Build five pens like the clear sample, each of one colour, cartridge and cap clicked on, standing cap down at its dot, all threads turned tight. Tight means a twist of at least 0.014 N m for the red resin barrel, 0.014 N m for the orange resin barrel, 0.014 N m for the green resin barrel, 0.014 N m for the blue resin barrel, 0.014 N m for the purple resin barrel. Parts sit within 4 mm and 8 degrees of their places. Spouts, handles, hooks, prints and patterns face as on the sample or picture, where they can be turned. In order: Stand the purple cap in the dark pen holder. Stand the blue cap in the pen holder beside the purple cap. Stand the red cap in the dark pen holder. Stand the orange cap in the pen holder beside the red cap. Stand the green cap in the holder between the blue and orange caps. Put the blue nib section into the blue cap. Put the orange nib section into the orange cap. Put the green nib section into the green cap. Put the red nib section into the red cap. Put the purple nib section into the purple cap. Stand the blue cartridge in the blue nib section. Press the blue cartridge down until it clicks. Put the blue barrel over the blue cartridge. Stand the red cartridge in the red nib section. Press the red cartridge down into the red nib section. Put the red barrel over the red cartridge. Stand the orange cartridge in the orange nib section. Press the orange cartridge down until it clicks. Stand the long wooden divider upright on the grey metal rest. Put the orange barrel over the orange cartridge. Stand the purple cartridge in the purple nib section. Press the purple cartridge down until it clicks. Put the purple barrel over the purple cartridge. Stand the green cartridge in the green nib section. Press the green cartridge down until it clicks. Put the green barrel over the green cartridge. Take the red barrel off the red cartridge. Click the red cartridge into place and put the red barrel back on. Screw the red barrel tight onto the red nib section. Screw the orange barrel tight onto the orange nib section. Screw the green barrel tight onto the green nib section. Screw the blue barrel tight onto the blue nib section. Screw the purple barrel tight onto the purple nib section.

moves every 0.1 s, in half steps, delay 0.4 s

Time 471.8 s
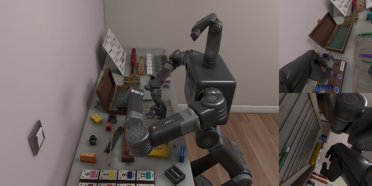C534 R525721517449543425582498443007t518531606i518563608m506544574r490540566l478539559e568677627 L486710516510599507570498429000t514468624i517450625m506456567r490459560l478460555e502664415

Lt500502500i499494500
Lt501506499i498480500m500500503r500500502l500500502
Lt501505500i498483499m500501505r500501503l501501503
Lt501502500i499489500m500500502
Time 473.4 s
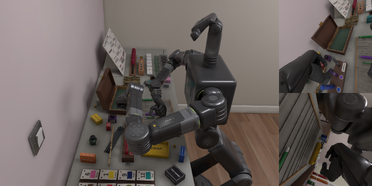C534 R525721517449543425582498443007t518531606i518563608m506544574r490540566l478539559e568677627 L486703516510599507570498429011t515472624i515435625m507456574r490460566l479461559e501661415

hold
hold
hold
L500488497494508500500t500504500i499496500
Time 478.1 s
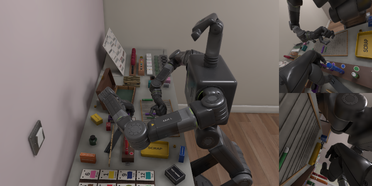C534 R525721517449542425582498443007t518531606i518563608m506544574r490540566l478539559e568677627 L486714510501600504423503436027t515482624i515424625m506456572r490460566l479461559e500670428

L497530489m500500505
L497514489
L498490490m500501505
L500462492m500501505
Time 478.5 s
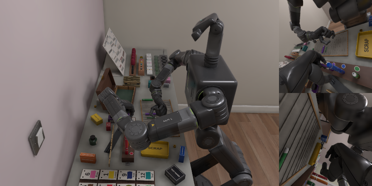C534 R525721517449542425582498443007t518531606i518563608m506544574r490540566l478539559e568678627 L485714510501600505423504436027t515483624i515424625m506456572r490460566l479461559e500670429

L501438496e490462499
L504430496m500500499e489456497
L506454497e493472499
L503480497m500500498
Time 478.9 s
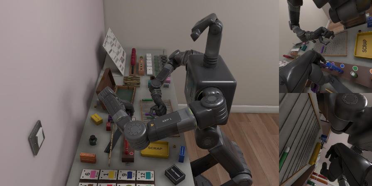C534 R524721517449543425582498443007t518531606i518563608m506544574r490540566l478539559e568678627 L485712509501600501423501436027t515483624i515424625m506457577r490460566l479461559e500668428

Lm500500498
Lm500499498
hold
hold
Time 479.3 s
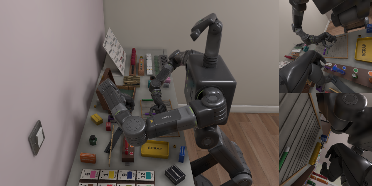C534 R525721517449543425582498443007t518531606i518563608m506544574r490540566l478539559e568678627 L486703508500600500423500436027t515483624i515424625m506457576r490460566l479461559e498663427

hold
Rt500499501i500501502
Rt500492509i498509511
Rt500477517i497525517
Rt498464516i497535514
Rt498466508i499529505
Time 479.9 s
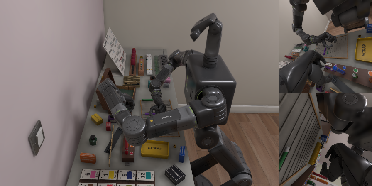C534 R525721517449543425582498443007t518531606i518563608m506544574r490540566l478539559e568678627 L485702508500600500423500436027t515483624i515424625m506456574r490460566l479461559e498663428

Ri501518499
Rt499490498i501507498
hold
hold
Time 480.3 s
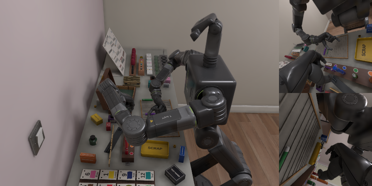C534 R525721517449543425582498443059t516498625i514599626m506544574r490540566l478539559e568678627 L485703508500600500423500436027t515483624i515424625m506456574r490460566l479461559e498663428

hold
hold
R499488504500500497500t500511502i500495502 Lt500494500i499505500
R492478511503502491500t500517502i500489502 Lt500489500i499511500
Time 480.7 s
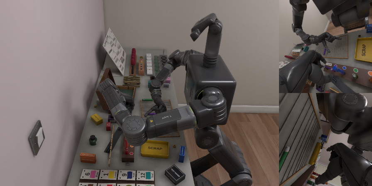C534 R525721517449543425582498443072t515488623i515605624m506544574r490540566l478539559e568678627 L485703508500600500423500436027t515483624i515424625m506456574r490460566l479461559e498663428

R476468519505506483500t500517501i500489501 L501498499t500488500i500511500
R459464522509510473500t500512500i500488500 Lt500499500i500502500
R441460524511512463500t500511500i500490500 Lt501495499i501506499m500500499r500499498l500500499
R430460524512514459500t500513500i500488500 Lt500497500i500504500m500500501r500499500l500500501
R421464521513514454500t500515500i500488500 Lt500496500m500500501
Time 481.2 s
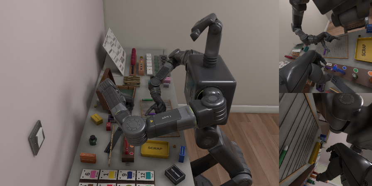C534 R523718519450546427581494442052t516503625i515595626m506544574r490540566l478539559e567675628 L485703508500600500423500436014t515474624i515432625m506456574r490460566l479461559e498663428

R416464522515514453500i500489500e436496483 Lt500500501i500500501m500500501l501500501
R413466522515516450500t500509500i500488500 Lt500496499i500504499m500500499r500500499l501500499
R411466523515518450500t500507500i500488500 L501496499t500499500i500501500m500500499r501500500l501500500
R414470520515516450500t500500499i500497499 L503482500
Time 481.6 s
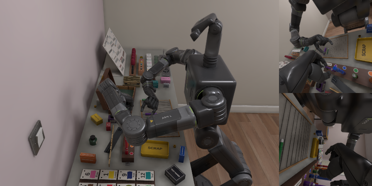C534 R510711525459564435572478434031t515517625i515582626m506544574r490540566l478539559e560673627 L485703509500600500423500436008t515470624i515437625m506456575r490460566l478461560e498663428

R411468520515516453500t500507498i500492498m500500498r500500498l501500499 L507460504500496500500r500500501
R410470519516516452500t500502500i500496500m500499500r500501500l501500500 L522438521500486500500
R413472519515516453500t500505499i500494499m500499499e423482456 L536432540499474499500
R424476516513514457500t501508498i501491498m500500497r500501498l500500498 L555448564500458497500
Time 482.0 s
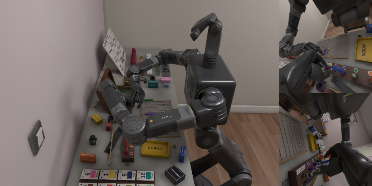C534 R493706530478581446554464424015t515526624i516569626m506544574r490540566l478539559e546673622 L485702509500600500423500436006t515468624i515438625m506456574r490460566l479461560e498662428

R438480513512512467500t500499500i500501500m500500501r500500501l500500501 L565480579498448496500
R455486507509510476500t500503500i500497500m500501500r500500499l500500499 L571512585498444496500
R468490505507506484500t499495502i499505502m500500503r500499502l500500502 L571532585498444496500e496504530
R483494503503504491500t500502500i500498500m500500501r500499500l500499500 L568552579498446496500
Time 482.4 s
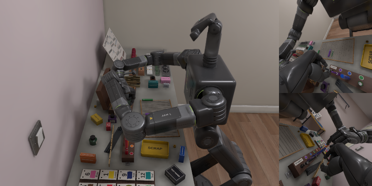C534 R476701534501589455533457416007t516531623i516563624m506543573r490541565l479539559e530670614 L491690516501600500435500424007t515469624i515438626m506456574r490460566l479461560e497657429

Rt499497501i499503501r500500501l500500501 L565564576500448497500
L559576571500452497500
L555588564500456497500
Rt500498500 L546600553500464497500
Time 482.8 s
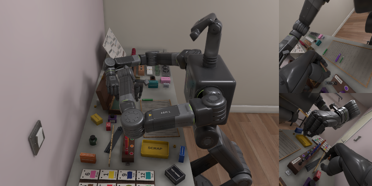C534 R470699536511590459523457413008t515531624i516564625m506543574r490540566l479539559e524669609 L504696533504600499467500406007t515469624i515438626m506456574r490460566l479461560e496658435

Rt500499500 L536604540501472499500
L523594525500482500500
L512574511500490500500
L506544503
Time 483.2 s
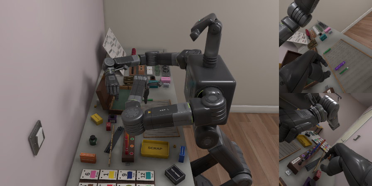C534 R470699536511590459523457413011t515529624i515565626m506543574r490540566l479539560e524669609 L515712546507600499496500400007t515469624i515438626m506456574r490460566l479461560e498665445

L503516500501498501500
hold
hold
hold
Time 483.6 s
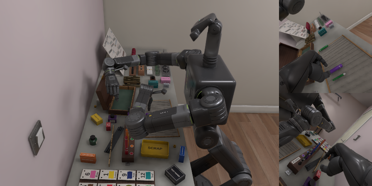C534 R469699536511590459523457413011t515528624i515565626m506543574r490540566l479539560e524669609 L518728550508600500505499400007t515469624i515438626m506456574r490460566l479461560e501675448

hold
L511514497
L520530497e507514504
L520540497
L510534498
L504528498
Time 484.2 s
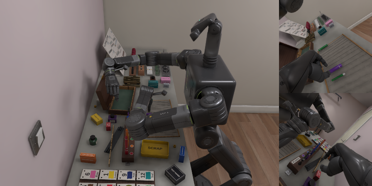C534 R469699536511590459523457413011t515528624i515565626m506543574r490540566l479539560e524669609 L518728550507600500505500400007t515469624i515438626m506456574r490460566l479461560e501676448

L501518499
L501508499
hold
hold
